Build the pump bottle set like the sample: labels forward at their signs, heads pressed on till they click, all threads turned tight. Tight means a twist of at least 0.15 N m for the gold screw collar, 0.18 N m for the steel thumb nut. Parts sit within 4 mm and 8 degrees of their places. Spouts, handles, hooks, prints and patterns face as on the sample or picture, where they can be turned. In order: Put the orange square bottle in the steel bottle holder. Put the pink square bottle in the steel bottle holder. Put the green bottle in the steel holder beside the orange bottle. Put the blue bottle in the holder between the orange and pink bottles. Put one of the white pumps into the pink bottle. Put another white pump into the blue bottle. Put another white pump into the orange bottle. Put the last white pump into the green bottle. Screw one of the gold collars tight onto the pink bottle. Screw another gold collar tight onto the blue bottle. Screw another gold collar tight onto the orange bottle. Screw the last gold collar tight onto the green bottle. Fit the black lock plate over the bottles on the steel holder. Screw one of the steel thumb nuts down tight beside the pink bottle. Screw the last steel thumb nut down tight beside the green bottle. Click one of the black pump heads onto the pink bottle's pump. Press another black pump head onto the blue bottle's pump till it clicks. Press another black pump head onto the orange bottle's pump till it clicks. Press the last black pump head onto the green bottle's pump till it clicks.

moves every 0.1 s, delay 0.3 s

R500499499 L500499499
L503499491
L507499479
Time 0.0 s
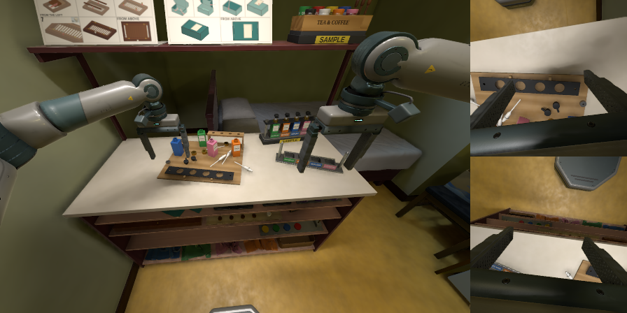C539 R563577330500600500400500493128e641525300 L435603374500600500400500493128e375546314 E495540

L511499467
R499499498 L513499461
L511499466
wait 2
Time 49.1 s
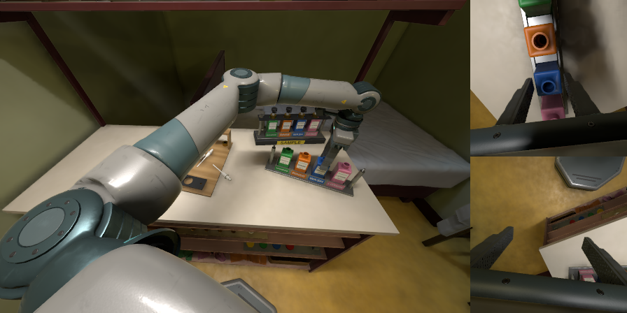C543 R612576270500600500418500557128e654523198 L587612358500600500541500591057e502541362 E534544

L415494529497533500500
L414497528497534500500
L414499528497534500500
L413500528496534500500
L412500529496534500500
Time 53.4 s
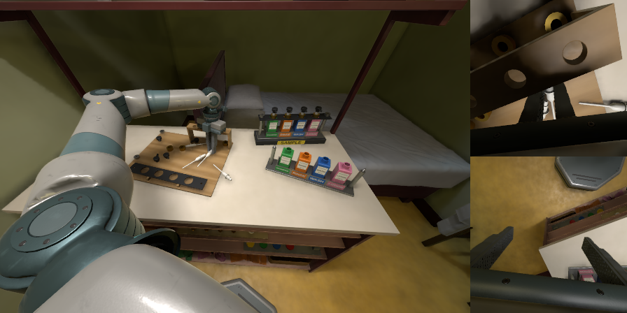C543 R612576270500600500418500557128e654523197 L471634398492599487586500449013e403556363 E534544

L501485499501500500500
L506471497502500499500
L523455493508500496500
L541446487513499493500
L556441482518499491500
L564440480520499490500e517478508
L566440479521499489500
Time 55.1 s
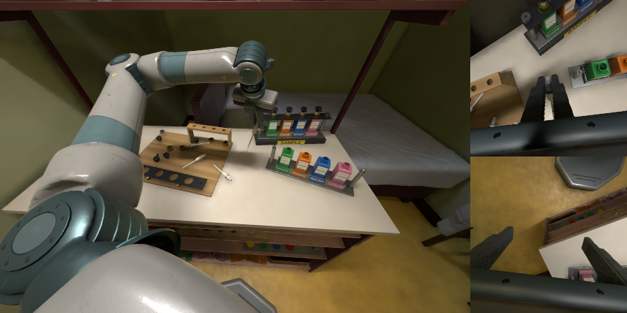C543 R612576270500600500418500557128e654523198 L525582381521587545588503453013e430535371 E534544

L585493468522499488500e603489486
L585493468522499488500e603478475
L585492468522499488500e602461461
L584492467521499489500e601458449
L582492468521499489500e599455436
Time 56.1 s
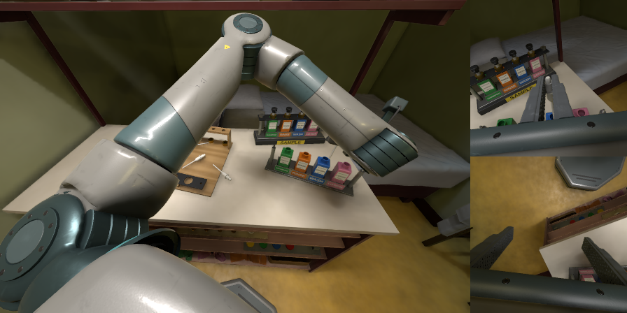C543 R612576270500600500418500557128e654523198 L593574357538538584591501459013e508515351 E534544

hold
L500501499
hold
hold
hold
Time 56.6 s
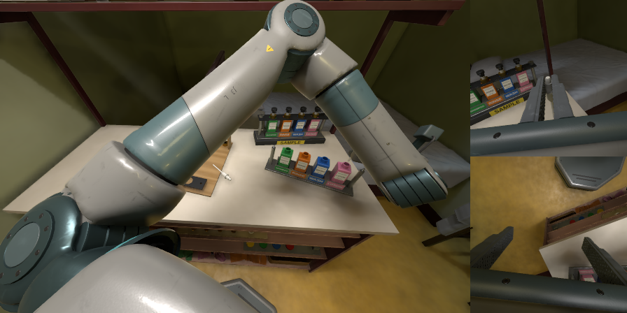C543 R612576270500600500418500557128e654523198 L605575353540524589591500459013e523512338 E534544

hold
L498499500
L497499501
L496499501
hold
hold
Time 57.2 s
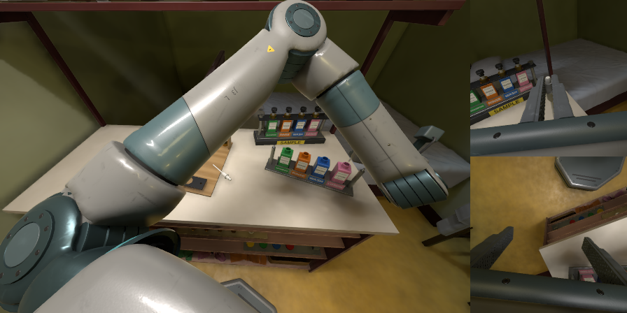C543 R612576270500600500418500557128e654523198 L606575352540524589591500459013e523512337 E534544

L498499500
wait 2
L498516500500500499500
L498534500
L498552500499500499500e516538502
L499558499e518542500
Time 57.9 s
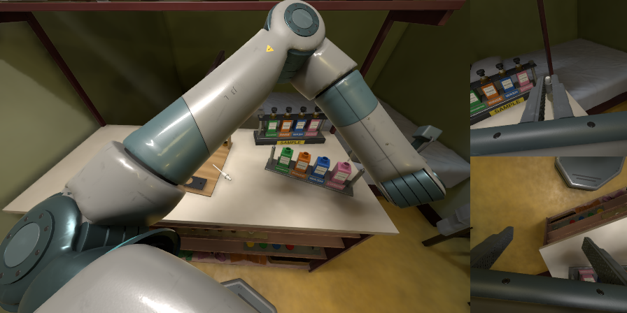C543 R612576270500600500418500557128e654523198 L605575353540524589591500459013e523512338 E534544

L499554499e516540499
L498545499e513535499
L498534499
L498524499
L498514499
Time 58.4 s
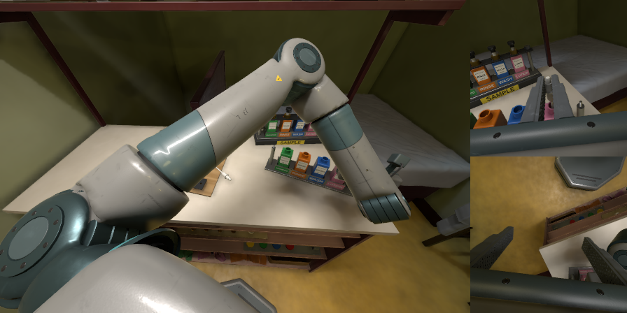C543 R612576270500600500418500557128e654523198 L605595353540525588591499459013e528525338 E534544

hold
hold
hold
hold
L499499500500500500515
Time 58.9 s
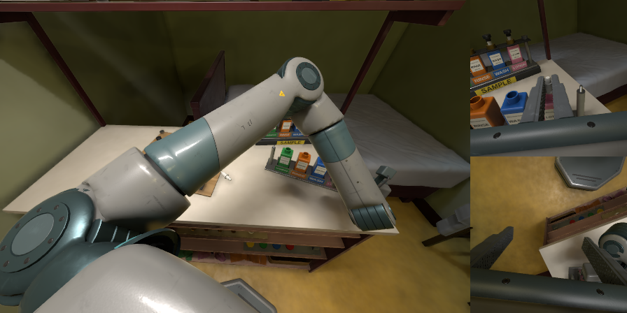C543 R612576270500600500418500557128e654523198 L605604353540525588591499459013e530533338 E534544

hold
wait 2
L493491497
L484478492498501501500
L466472496493502505500
L445477507486503510500e447458534
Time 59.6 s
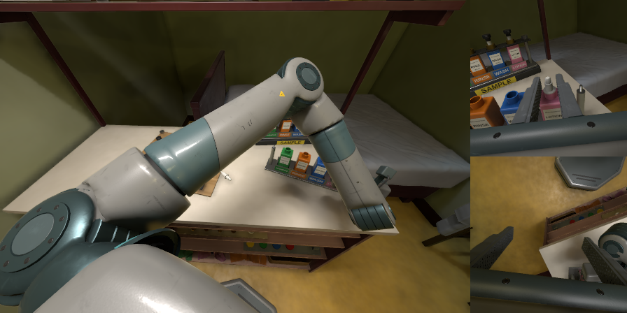C543 R612576270500600500418500557128e654523198 L605604353540525588591499459028e530533338 E534544

L428488519481505515505e424456546
L417497526478506517500e407460550
L413503527476506518500e396466548
L412505527475506519500e389473541
L412506526475506519500e385478533
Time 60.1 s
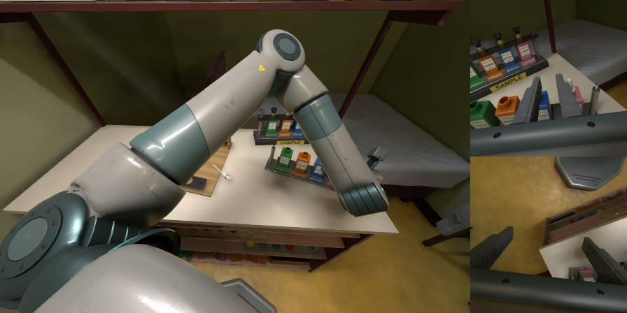C543 R611576270500600500418500557128e653523198 L591596354540538583590502456033e516521347 E534544

L412505526475506519500e384484523
L411505525475506518500e386489514
L411505525475506518500e391496506
L411504525475506518500e401501499
L412503525476506518500e410510496
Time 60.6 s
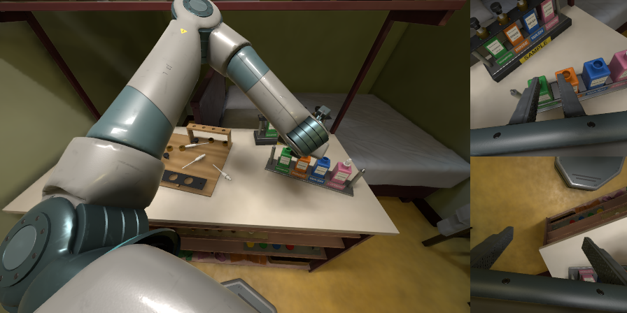C543 R612576270500600500418500557128e654523198 L557598365531572562584510447033e473509363 E534544

L412502525476506518500e419524497
L411503524476506518500e430529496
L411506524475507519500
L411512524475507519500e457532498
L413521523476507519500e469536501
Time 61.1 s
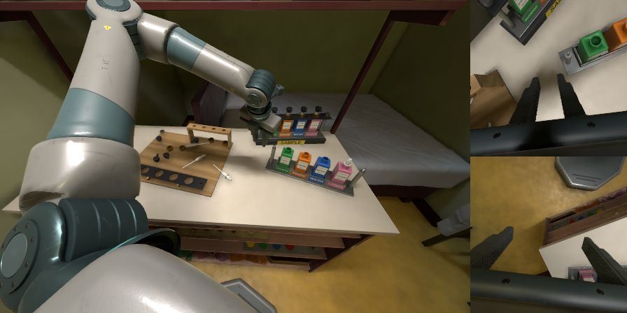C543 R612576270500600500418500557128e654523198 L522600376514593533577511437033e433510364 E534544

L416531522476506520500
L420540520476506520500
L424547519476507520500
L436546514480506518500
L454538508485505514500
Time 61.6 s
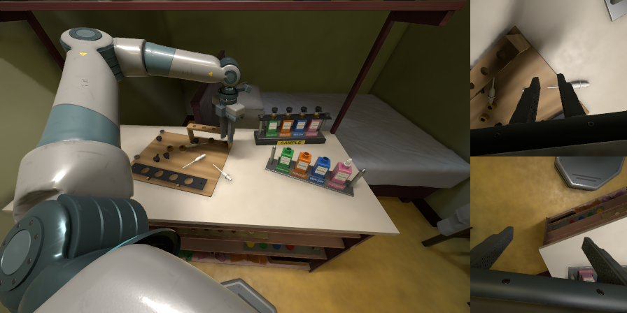C543 R612576270500600500418500557128e654523198 L488606387491600499568506427033e414523363 E534544

L473524502491503509500
L487512499
hold
hold
hold
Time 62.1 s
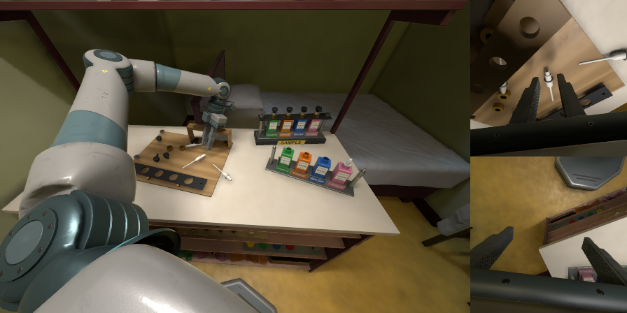C543 R612576270500600500418500557128e654523197 L465622392470592475562499422033e416534366 E534544

L500500499
hold
hold
hold
L501499498
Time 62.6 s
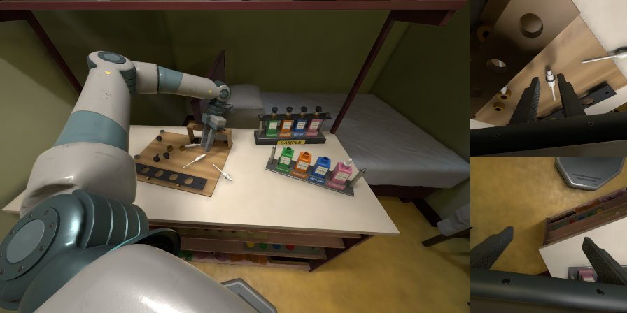C543 R612576270500600500418500557128e654523197 L464623392468591474562500422033e416534367 E534544

hold
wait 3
L498508496
L495518494500499500500e496515501
L492525492e495518501
L491525492e493519500
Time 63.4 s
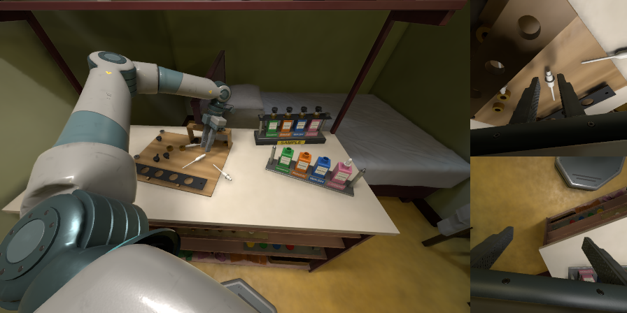C543 R612576270500600500418500557128e654523197 L464624392468591474562500421033e417534367 E534544

L493519493e496512500
L496511495
hold
hold
hold
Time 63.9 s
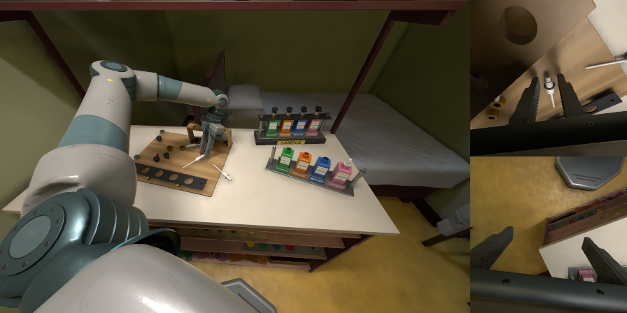C543 R612576270500600500418500557128e654523197 L462632389468591474563500422033e414540367 E534544

L499499499500500500467
hold
hold
hold
hold
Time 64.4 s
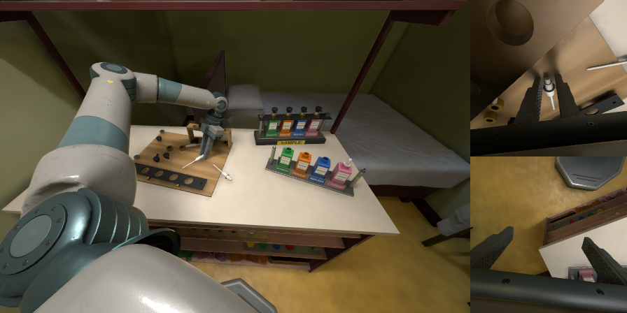C543 R612576270500600500418500557128e654523197 L461633389468591474563500422013e414541367 E534544

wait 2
L502485499501500500500
L506471498503499499500
L524455494508497494500
L543447489513496490500
L559442486517495487500e498472494
L566441485519494485500e505470496
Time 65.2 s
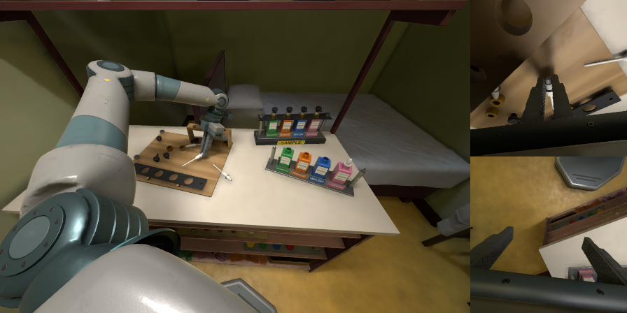C543 R612576270500600500418500557128e654523197 L462628389469592475563501422013e413539366 E534544

L569441484520493484500e510470497
L570441484520493483500e514468497
L570441484520493483500
L570441484520493483500
L572443483520493484500
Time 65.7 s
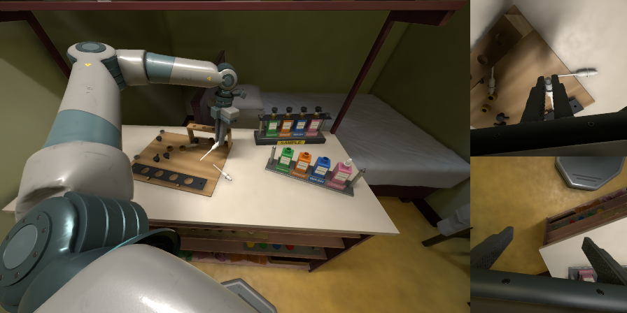C543 R612576270500600500418500557128e654523198 L486606384487599497569507428013e412529364 E534544

L575448482521493484500e541463500
L579456481521494484500e552465501
L583465479521494483500e561466500
L586476478521494483500e572471500
L587485478521494483500e582477498
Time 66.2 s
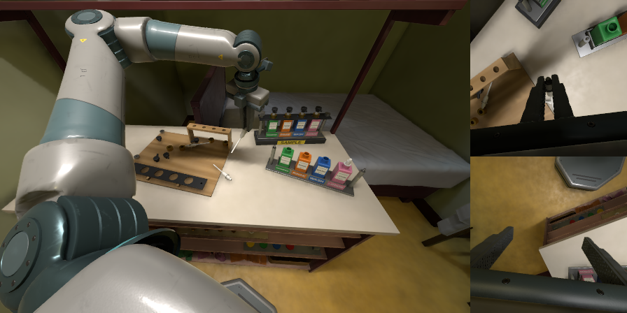C543 R612576270500600500418500557128e654523198 L515584378508596526578510438013e423515364 E534544

L588491477521494483500e591483495
L588493477521494483500e597489491
L588494476521494483500e601494485
L587494476520494483500e603500478
L583494477520494484500e599505473
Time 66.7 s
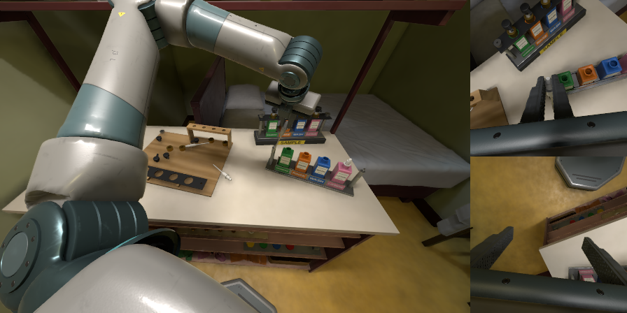C543 R612576270500600500418500557128e654523198 L549576370524581553585509448013e451503363 E534544

L575494479518495485500e590510470
L556499484515496488500e569513476
L534504490510497491500e546514484
L515505496
hold
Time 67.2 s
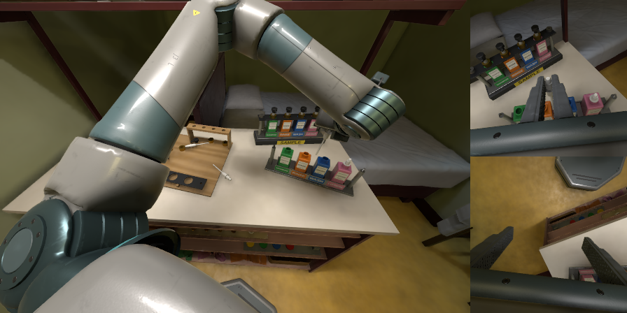C543 R612576270500600500418500557128e654523198 L582574361534558575590503457013e490502354 E534544

L500500500501500499500
hold
hold
hold
hold
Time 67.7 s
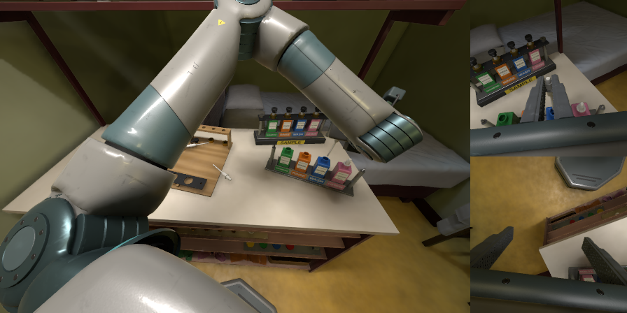C543 R612576270500600500417500557128e654523198 L589575359535550579591500459013e502505350 E534544

hold
L496499501
L496499501
hold
hold
hold
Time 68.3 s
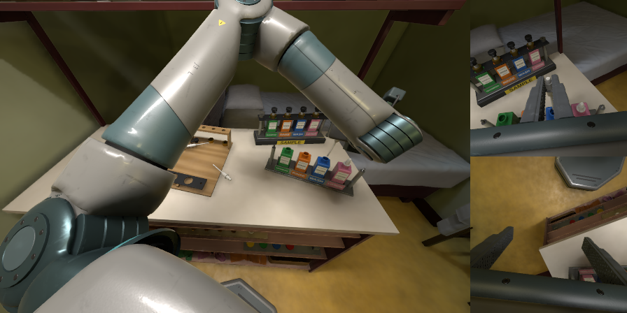C543 R612576270500600500418500557128e654523198 L589575359535550579591500459013e502505350 E534544

L498516500500500499500
L498534500500500498500
L499551500e517535507
L499558500e519538506
L499554499
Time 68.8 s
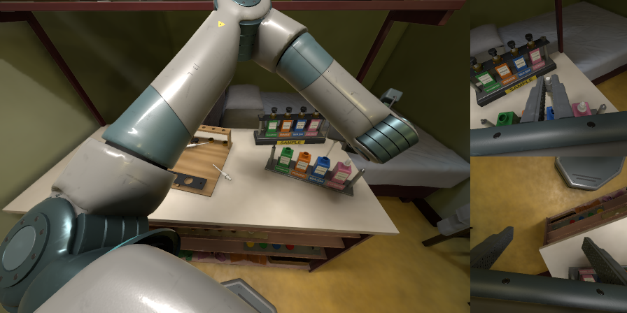C543 R612576270500600500418500557128e654523198 L588578359535550579591500459013e502505351 E534544

L498546498
L498534499
L498524500
L498513500
hold
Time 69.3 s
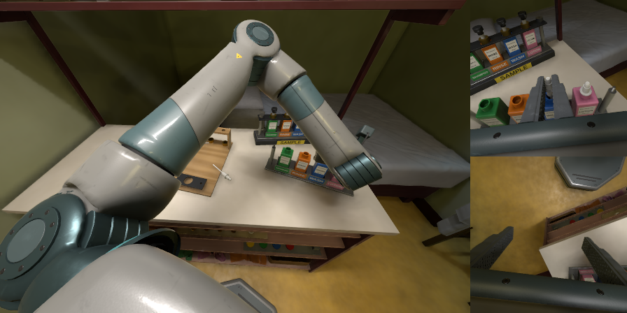C543 R612576270500600500418500557128e654523198 L588598359536550579591499459013e508519353 E534544

hold
hold
hold
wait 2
L499499500
hold
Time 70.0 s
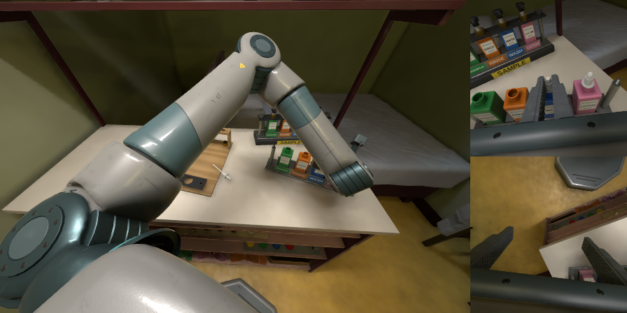C543 R612576270500600500418500557128e654523198 L588603359536550579591499459013e510524353 E534544

hold
L499499499500500500515
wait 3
L496493497
L491484492e497487498
L474480490496495499500e488483502
L449484492490487498500e474485511
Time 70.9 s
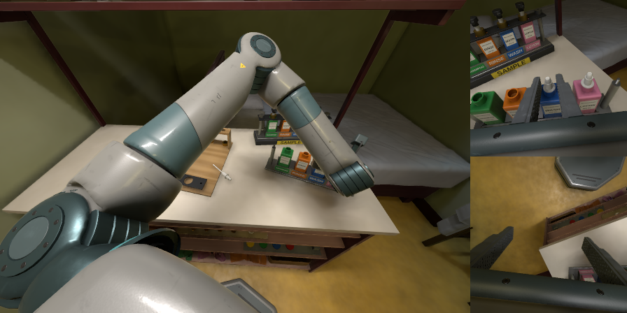C543 R612576270500600500418500557128e654523198 L589603359536550579591499459028e510524353 E534544

L427492495483479497505e460492520
L413498499480474497500e449497526
L408502500478472497500e441501528
L407504499478472497500e435503528
L407506498478471498500e431505526
